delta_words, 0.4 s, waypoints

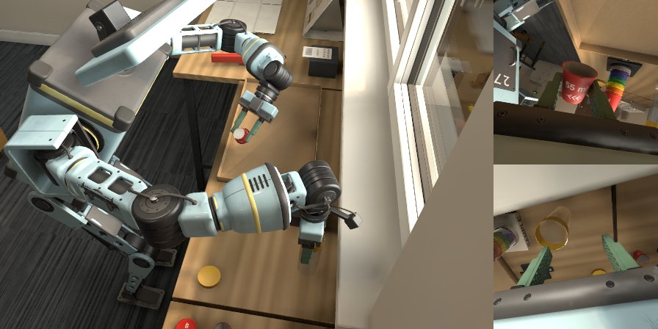R 138 828 528, 0 100 1, -17 1 -99, 78. L -17 870 939, -53 60 -59, 82 19 -54, 41. Base. Camera 1002, 0 73 68, 100 0 0

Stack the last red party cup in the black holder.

R down 1 L left 13 up 44 near 103 tipnear 31 cw 1 tipleft 12 close 1 B500500500
